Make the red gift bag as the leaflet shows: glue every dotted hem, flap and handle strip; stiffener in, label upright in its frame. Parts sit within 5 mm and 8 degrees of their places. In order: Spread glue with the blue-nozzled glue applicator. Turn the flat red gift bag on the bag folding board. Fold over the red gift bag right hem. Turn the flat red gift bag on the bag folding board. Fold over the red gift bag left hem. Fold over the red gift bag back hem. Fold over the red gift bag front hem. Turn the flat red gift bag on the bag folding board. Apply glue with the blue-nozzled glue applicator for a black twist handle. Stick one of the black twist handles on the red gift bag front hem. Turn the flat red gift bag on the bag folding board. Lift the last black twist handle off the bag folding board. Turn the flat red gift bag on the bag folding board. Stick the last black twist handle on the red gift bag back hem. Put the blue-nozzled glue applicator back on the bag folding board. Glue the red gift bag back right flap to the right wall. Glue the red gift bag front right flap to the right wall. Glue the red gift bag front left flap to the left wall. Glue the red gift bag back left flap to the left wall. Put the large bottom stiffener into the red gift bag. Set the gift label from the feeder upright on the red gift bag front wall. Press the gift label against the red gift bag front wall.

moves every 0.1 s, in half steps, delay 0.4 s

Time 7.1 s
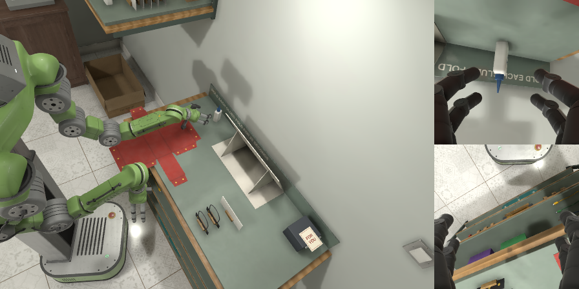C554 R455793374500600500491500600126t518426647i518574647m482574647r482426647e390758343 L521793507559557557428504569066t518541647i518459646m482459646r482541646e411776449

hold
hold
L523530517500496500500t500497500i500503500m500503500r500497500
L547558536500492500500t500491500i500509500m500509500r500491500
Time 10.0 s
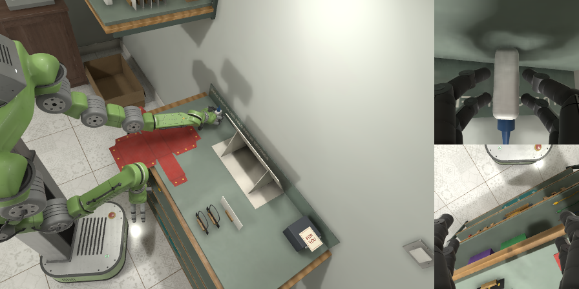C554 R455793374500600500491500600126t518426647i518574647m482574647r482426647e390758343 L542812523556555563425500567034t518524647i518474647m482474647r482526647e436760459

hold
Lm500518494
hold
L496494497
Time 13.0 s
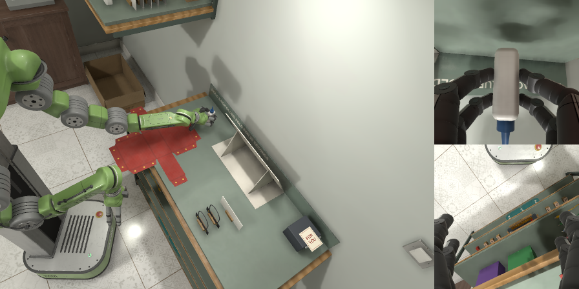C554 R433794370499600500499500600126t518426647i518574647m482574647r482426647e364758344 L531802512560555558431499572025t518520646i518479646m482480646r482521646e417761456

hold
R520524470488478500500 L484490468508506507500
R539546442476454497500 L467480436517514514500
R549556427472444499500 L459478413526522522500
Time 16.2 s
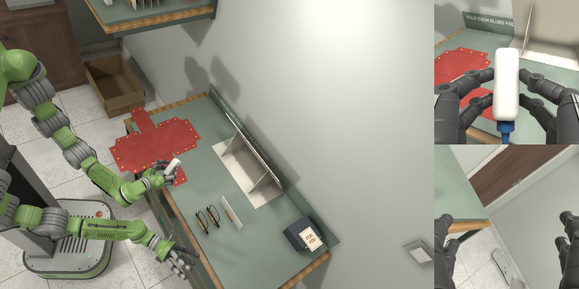C554 R513795315589501454477414454126t518426647i518574647m482574647r482426647e382774342 L484778408559539571577500436025t518520646i518479646m482480646r482521646e389769413

R491520553431470520500
R483528548431472520500
R480532546429474521500
R476536539428476522500
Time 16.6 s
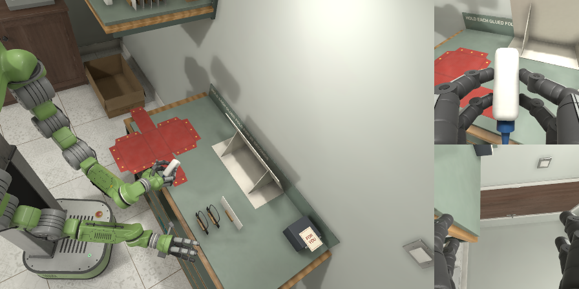C554 R515796328598497478498400501126t518426647i518574647m482574647r482426647e380776342 L484778408559539571577501436025t518520646i518479646m482480646r482521646e389768412

R472538532428476524500
R467538523428478524500
R464538513430480523500
R462534498438486521500
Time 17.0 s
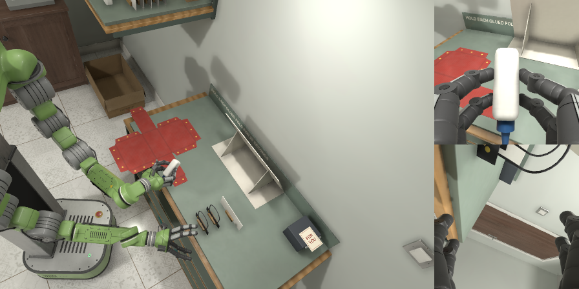C554 R512803338600508497508415552126t518426647i518574647m482574647r482426647e374781341 L484778408559539571577500436025t518520646i518479646m482480646r482521646e389768412

R465526487443490518500
R468522483447492516500
R470520482451494516500
R481510490471498509500
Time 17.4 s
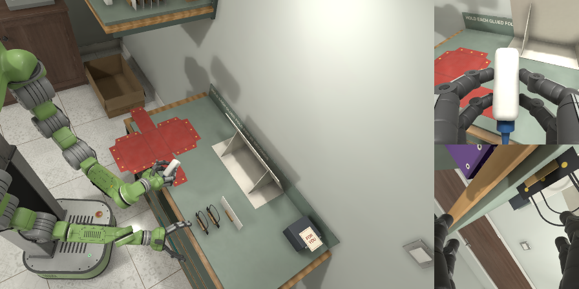C554 R505813341597526503509454589126t518426647i518574647m482574647r482426647e368785341 L484778408559539571577500436025t518520646i518479646m482480646r482521646e389768412

R492504498490500503500
hold
hold
hold
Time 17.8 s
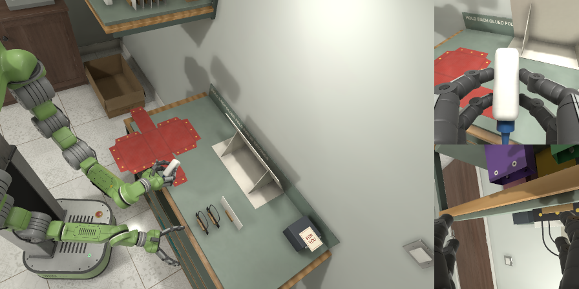C554 R498818337593537497507491599126t518426647i518574647m482574647r482426647e363785341 L484778408559539571577500436025t518520646i518479646m482480646r482521646e389768412

hold
R497496502
L497498504
hold
R497498502 L497498502
hold
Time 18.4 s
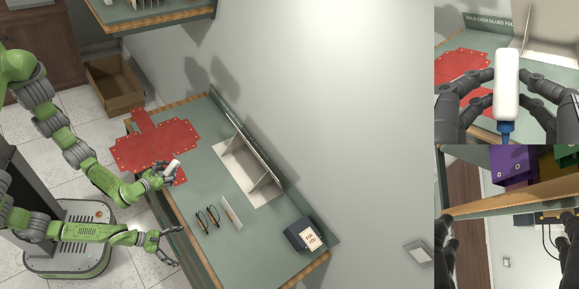C554 R498818337593537496507492599126t518426647i518574647m482574647r482426647e363785341 L484778408559539571577500436025t518520646i518479646m482480646r482521646e389768412

hold
L510520515503500496500
L525542532506500494500
L537556546511500491500
L543562552516500487500
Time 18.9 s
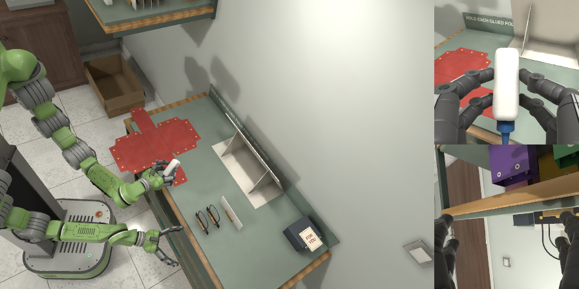C554 R497818337593537496507492599126t518426647i518574647m482574647r482426647e363785341 L484778408559539571577500436025t518520646i518479646m482480646r482521646e389768412

L544568555518502483500
L541572553520502482500
L531572540517502486500
L519570526512502489500
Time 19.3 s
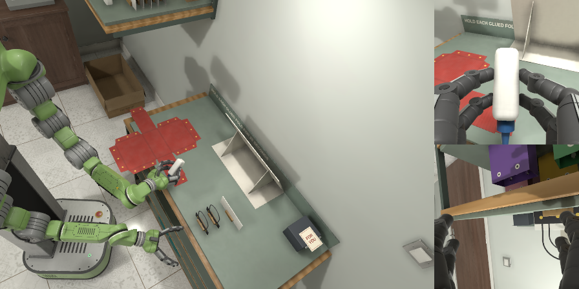C554 R497818337593537496507492599126t518426647i518574647m482574647r482426647e363785341 L490787415560532573577501437025t518520646i518479646m482480646r482521646e390770414

R498498501 L507548512
L502528503
L498512501500500500500
L497506502
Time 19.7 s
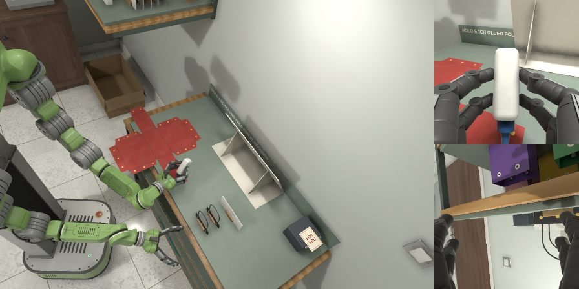C554 R497818337593537496508492599126t518426647i518574647m482574647r482426647e362785341 L498802425563515576577501436025t518520646i518479646m482480646r482521646e394773416

L498492501
L505484504
L532484521
L554490536
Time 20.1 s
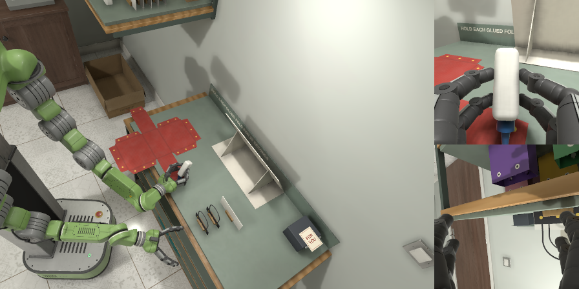C554 R497818337593537496508492599126t518426647i518574647m482574647r482426647e362785341 L499808426563513576577500436025t518520646i518479646m482480646r482521646e397772415

L542502530
L514512513
L499514503
hold
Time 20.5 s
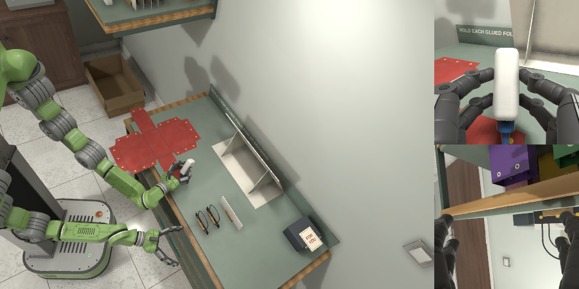C554 R497818337593537496507492599126t518426647i518574647m482574647r482426647e362785341 L504806429563513576577500436025t518520646i518479646m482480646r482521646e399771415

L496492500
L498482505t500488496m500518493
L507476537500504500500
L514476575500506500500
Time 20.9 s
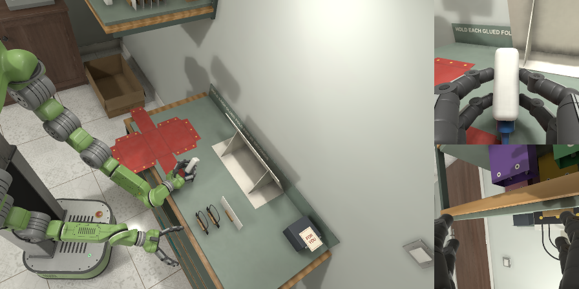C554 R497818338593537496508492599126t518426647i518574647m482574647r482426647e362785341 L508808431563513576577500436025t518520646i518479646m482480646r482521646e405768415

L516476592499506498500
L516478592501508497500
L517486589502508499500
L517494589500506500500
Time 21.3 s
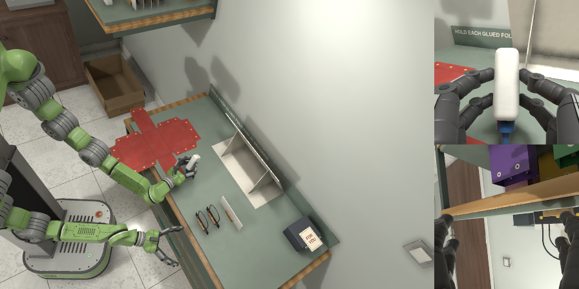C554 R497818337593537496507492599126t518426647i518574647m482574647r482426647e362785341 L509805436565513575576501435025t518520646i518479646m482480646r482521646e403769418

L520496590500506500500
L517500589502508499500
L517498589500508500500
L517500589500506500500
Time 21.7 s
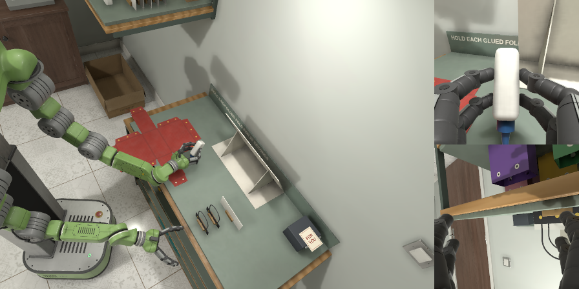C554 R497818338593537496507492599126t518426647i518574647m482574647r482426647e362785341 L514801456568513572573500431025t518520646i518479646m482480646r482521646e399773428

L517504589499506498500
L517514589499508498500
L519518588500508500500
L516520583500506500500
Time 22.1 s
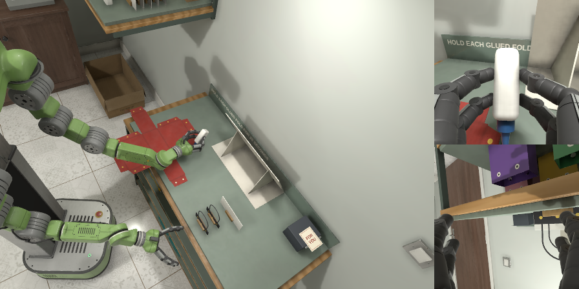C554 R497818338593537496507492599126t518426647i518574647m482574647r482426647e362785341 L518801475572513568569500428025t518520646i518479646m482480646r482521646e398774436

L508520551
L503518517
L499512498
L496506497
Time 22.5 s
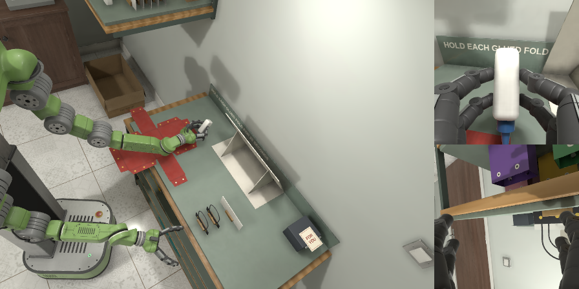C554 R497818338593537496507492599126t518426647i518574647m482574647r482426647e362785341 L523804494575512565565500424025t518520646i518479646m482480646r482521646e402773444

L496502497
L497500499
L497492499
L497482499
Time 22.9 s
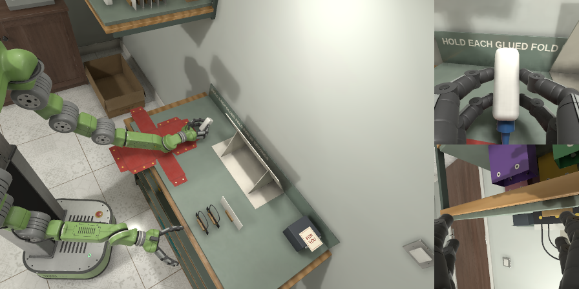C554 R497818338593537496507492599126t518426647i518574647m482574647r482426647e362785341 L524808498576512564565500424025t518520646i518479646m482480646r482521646e405772448

hold
L499488498
hold
hold
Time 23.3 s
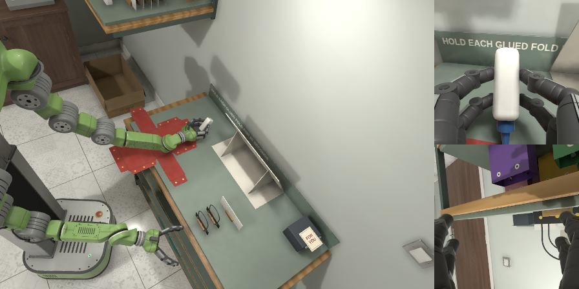C554 R497818338593537496507492599126t518426647i518574647m482574647r482426647e362785341 L524808498576513564565500424025t518520646i518479646m482480645r482521646e405772448

L497498499
hold
L488490511
L475480534
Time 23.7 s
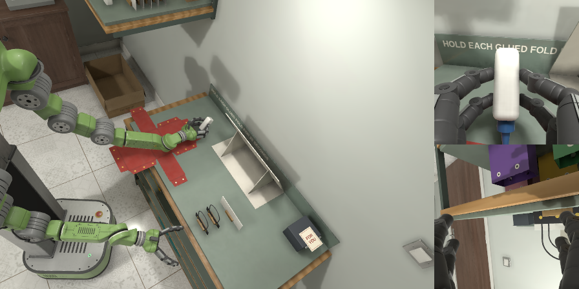C554 R497818338593537496507492599126t518426647i518574647m482574647r482426647e362785341 L524806498576513564565500424025t518520646i518479646m482480645r482521646e404772447

L465484552
L460500556
L470514544
L485518522
L496514505
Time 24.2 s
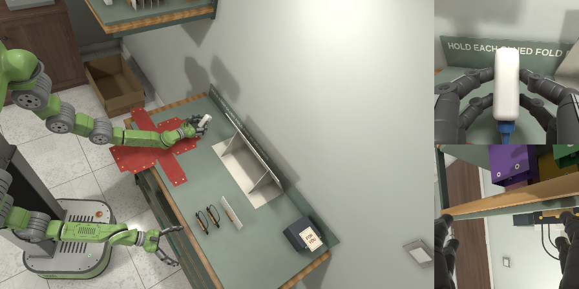C554 R497818338593537496507492599126t518426647i518574647m482574647r482426647e362785341 L521804503576513564565500424025t518520646i518479646m482480645r482521646e402773448

L498510497
L498498497
L497486499
L487476514500496500500
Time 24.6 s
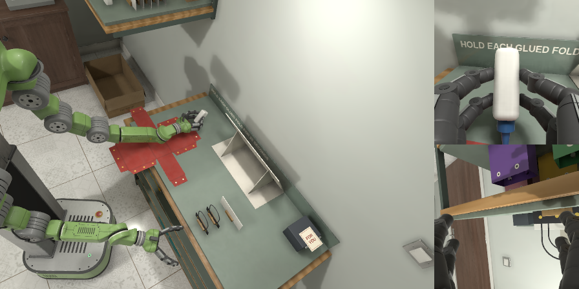C554 R497818338593537496507492599126t518426647i518574647m482574647r482426647e362785341 L516807510576513564565500424025t518520646i518479646m482480645r482521646e398775451

L471472539500486500500
L459484555500478500500
L458500560502476499500
L467514548502482499500
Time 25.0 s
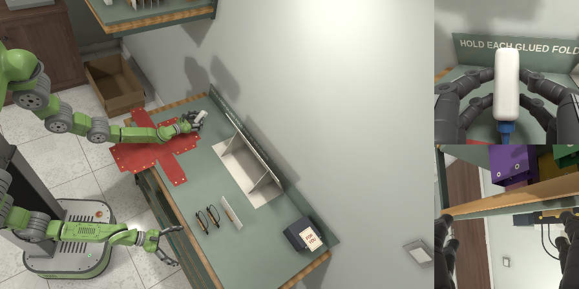C554 R497818338593537496507492599126t518426647i518574647m482574647r482426647e362785341 L516807510576512564565500424025t518520646i518479646m482480645r482521646e398775451

L484518520500490500500
L495514503
L497508499500500500500
L497498499
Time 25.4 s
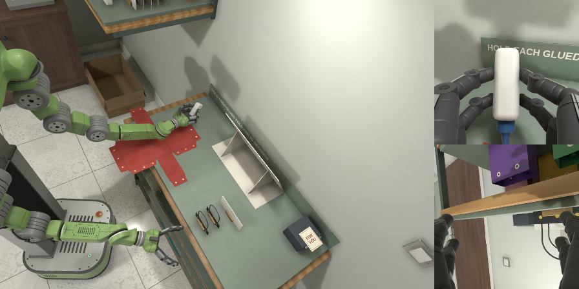C554 R497818338593537496507492599126t518426647i518574647m482574647r482426647e362785341 L508805523565512575575500434025t518520646i518479646m482480645r482521646e397774453

L496486497
L478476501500494500500
L445472508500484500500
L419474511500476500500e452518483
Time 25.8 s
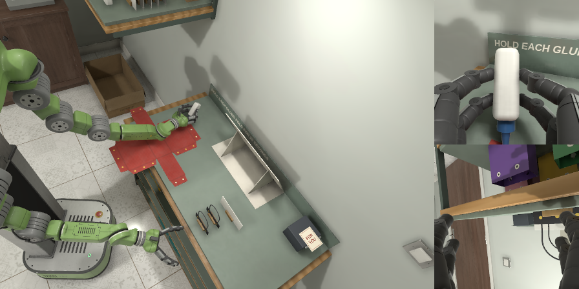C554 R497818338593537496508492599126t518426647i518574647m482574647r482426647e362785341 L507808524564512576577500436025t518520646i518479646m482480645r482521646e398774454

L410476511502474499500e451520482
L410482511502474499500e456518486
L411490513500472500500
L412496515500472500500
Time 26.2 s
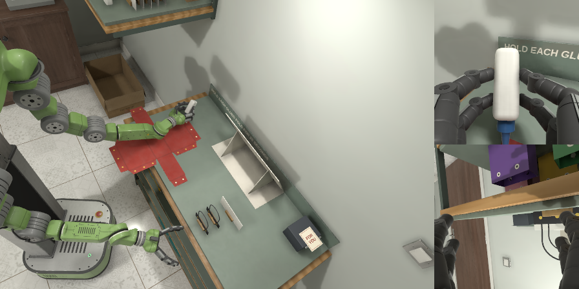C554 R498818338593537496507492599126t518426647i518574647m482574647r482426647e362785341 L499804525558513581581500442025t518520646i518479646m482480645r482521646e393775452

L410498515502472499500
L409498514502472499500
L409496514502472499500
L409498514500472500500
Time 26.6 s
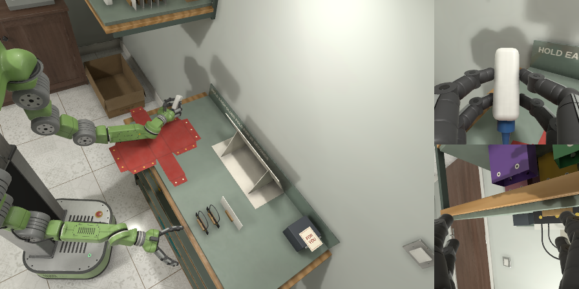C554 R497818338593537496507492599126t518426647i518574647m482574647r482426647e363785341 L480801528541513590591500458025t518520646i518479646m482480645r482521646e383779449

L410498515500472500500
L412498515502472499500
L412496515502472499500
L410500515500472500500
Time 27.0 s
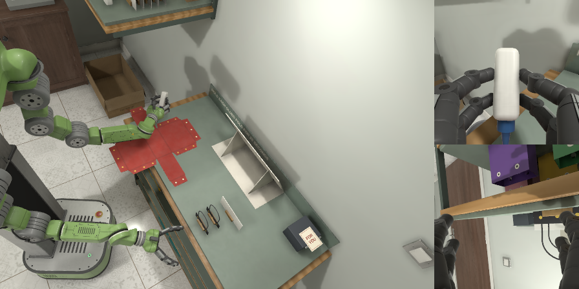C554 R497818338593537496507492599126t518426647i518574647m482574647r482426647e363785341 L461801532523513596597500477025t518520646i518479646m482480645r482521646e375781447

L409510514501472502500
L409516514503472501500
L412520515502472499500
L431520511500478500500
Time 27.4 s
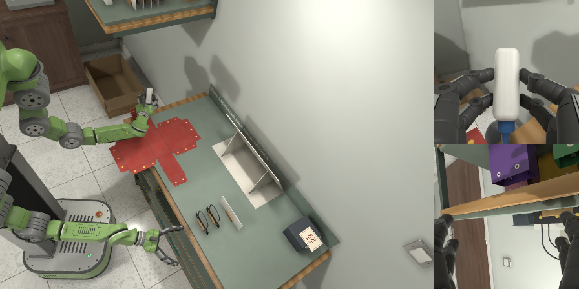C554 R497818338593537496507492599126t518426647i518574647m482574647r482426647e363785341 L442801535504513599600500496025t518520646i518479646m482480645r482521646e369782445

L466518505
L489516501
L497510499
L499504498
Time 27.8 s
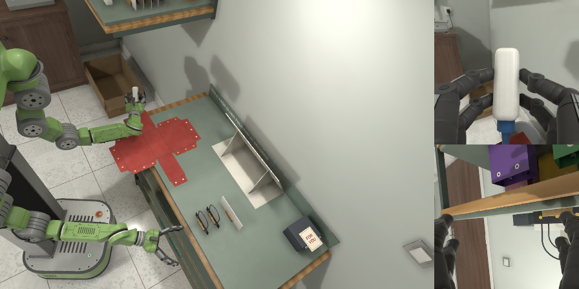C554 R497818338593537496507492599126t518426647i518574647m482574647r482426647e363785341 L423805538485512598599500515025t518520646i518479646m482480645r482521646e364782444

hold
L499494498
L499484498
L516482512
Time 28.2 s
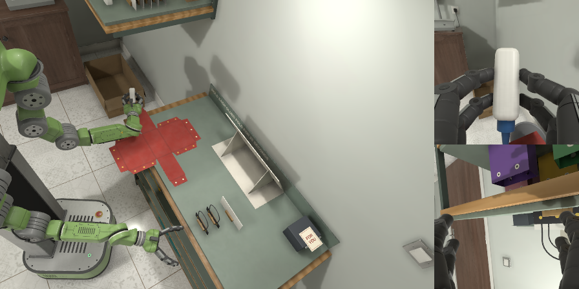C554 R497818338593537496507492599126t518426647i518574647m482574647r482426647e363785341 L420808539483512598598500517025t518520646i518479646m482480645r482521646e364783444

L547488531
L552498533
L530508518
L505514504
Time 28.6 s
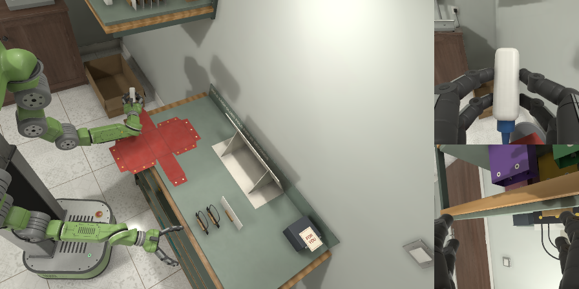C554 R497818338593537496507492599126t518426647i518574647m482574647r482426647e363785341 L421807539483512598598500517025t518520646i518479646m482480645r482521646e363783444

L496508497
L496498497
L497486499
L497484499
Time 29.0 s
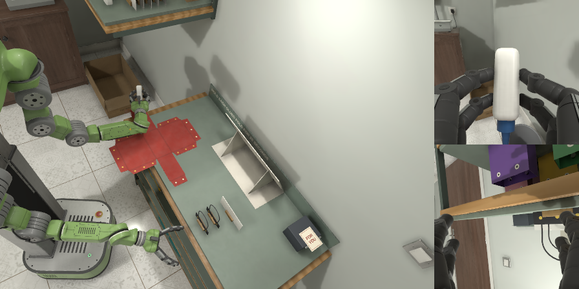C554 R498818338593537496508492599126t518426647i518574647m482574647r482426647e363785341 L429808544482512598598501518025t518520646i518479646m482480645r482521646e373782449

L499490498
hold
hold
hold
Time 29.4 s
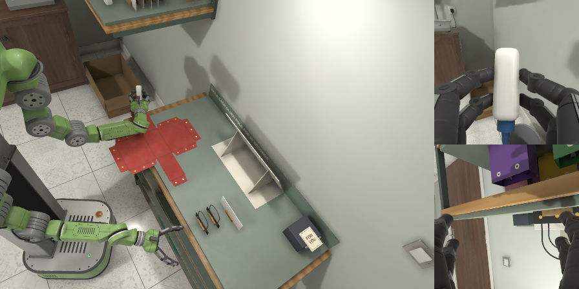C554 R497818338593537496507492599126t518426647i518574647m482574647r482426647e363785341 L429807544483512598598500517025t518520646i518479646m482480645r482521646e373782449

hold
hold
L498498497
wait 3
L496488456500506500500
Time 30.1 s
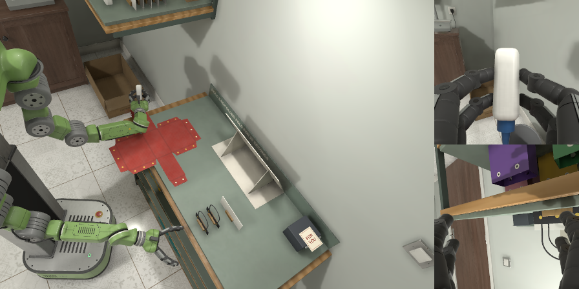C554 R497818338593537496508492599126t518426647i518574647m482574647r482426647e363785341 L429806544483512598598500518025t518520646i518479646m482480645r482521646e372782449

L495478413500512500500
L495474395502516499500
L495478395502516499500
L496488397502514499500
L497494399500514500500
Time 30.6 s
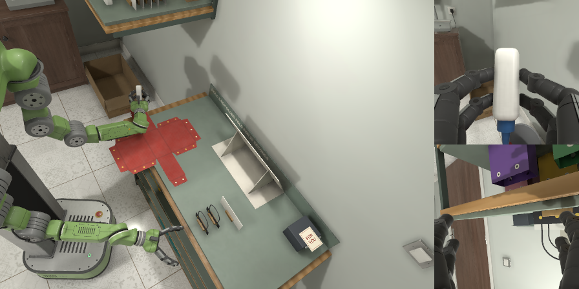C554 R498818338593537496508492599126t518426647i518574647m482574647r482426647e363785341 L429805541484513598599500516025t518520646i518479646m482480645r482521646e370782447

L498498401500516500500
L497500399502516499500
L494498398502514499500
L494498398500514500500
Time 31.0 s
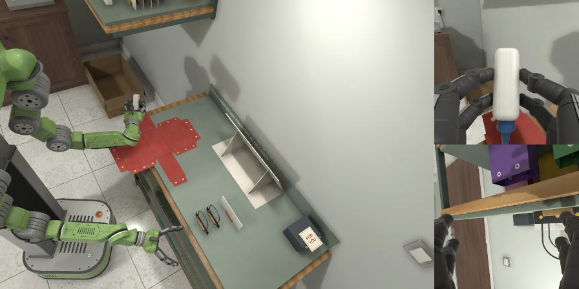C554 R497818337593537496508492599126t518426647i518574647m482574647r482426647e363785341 L428802518496512599600500504025t518520646i518479646m482480645r482521646e356782440

L497498399500514500500
L497500399500514500500
L498500398500516500500
L497500399500516500500
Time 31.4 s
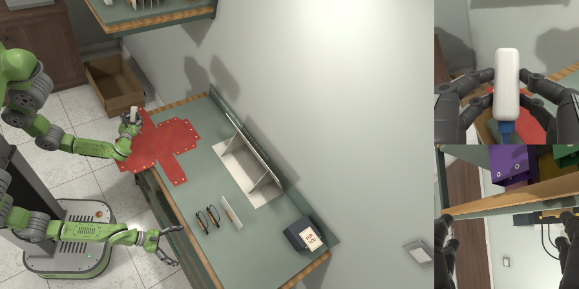C554 R497818338593537496508492599126t518426647i518574647m482574647r482426647e363785341 L428802496508512599600500492025t518520646i518479646m482480645r482521646e347781441

L497506399500514500500
L497514399500514500500
L498518398500514500500
L498520405500514500500
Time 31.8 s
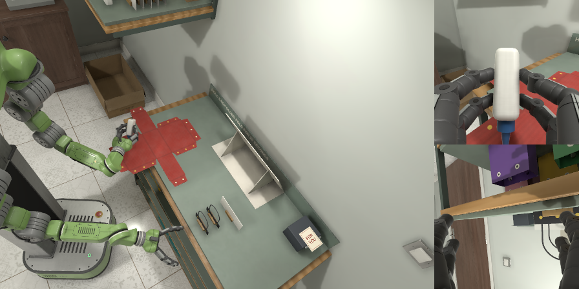C554 R497818338593537496508492599126t518426647i518574647m482574647r482426647e363785341 L428802475519512597598500481025t518520646i518479646m482480645r482521646e346781445

L497520440
L496520477500502500500
L499514498
L498508501
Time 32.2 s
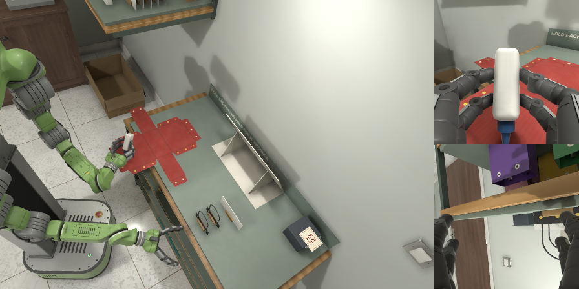C554 R497818338593537496508492599126t518426647i518574647m482574647r482426647e363785341 L427804453530512595595500470025t518520646i518479646m482480645r482521646e352783444

L498504501
L498500501
L500490500
L495480503
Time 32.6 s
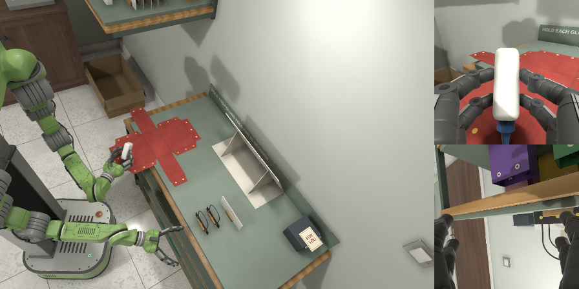C554 R497818338593537496508492599126t518426647i518574647m482574647r482426647e363785341 L427809445533512594594500466025t518520646i518479646m482480645r482521646e355784441

L483474523i500519493m500517495
L470476544
L463494557
L466510553
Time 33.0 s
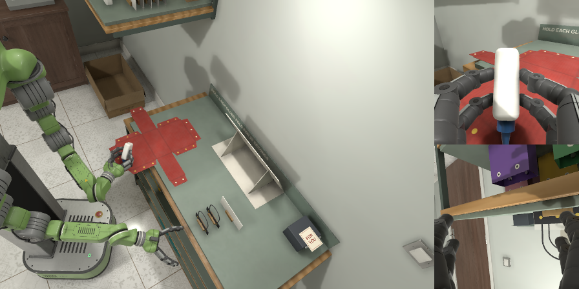C554 R497818338593537496508492599126t518426647i518574647m482574647r482426647e363785341 L427809445533512594594500466025t518520646i518479646m482480645r482521646e355784441

L479518532
L492518511
L497514499
L499506498
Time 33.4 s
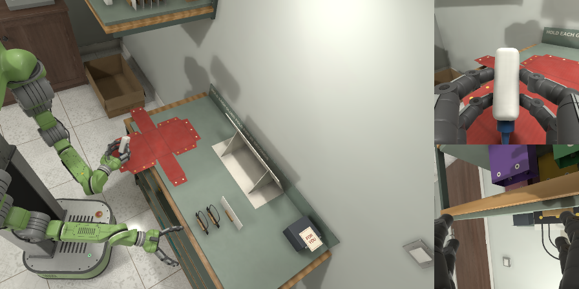C554 R497818338593537496507492599126t518426647i518574647m482574647r482426647e363785341 L422805453533513593594500466025t518520646i518479646m482480646r482521646e348782448

L499494498
L496482505
L483476523
L470476544
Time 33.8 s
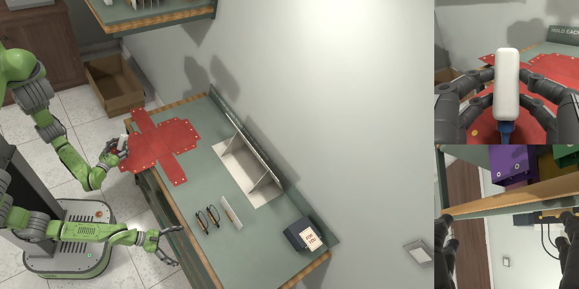C554 R497818338593537496507492599126t518426647i518574647m482574647r482426647e363785341 L420809457533512593594500466025t518520646i518479646m482480646r482521646e345782450

L462492555
L465510552m500518494
L479518532
L491518512
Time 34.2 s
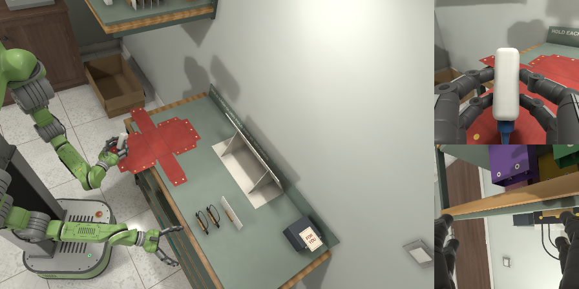C554 R497818338593537496507492599126t518426647i518574647m482574647r482426647e363785341 L419806459533512593594500466025t518520646i518479646m482480646r482521646e343781452

L498514501
hold
L499494498
L497484499
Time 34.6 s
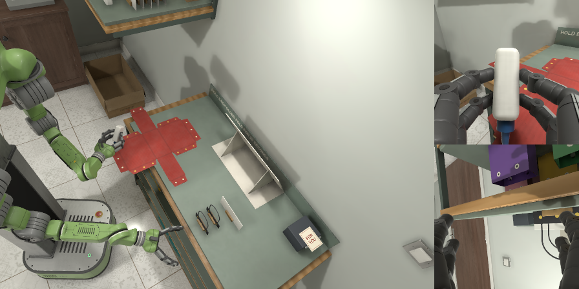C554 R497818338593537496507492599126t518426647i518574647m482574647r482426647e363785341 L412807469533512593594500466025t518520646i518479646m482480646r482521646e335778458

L497486499
hold
hold
hold
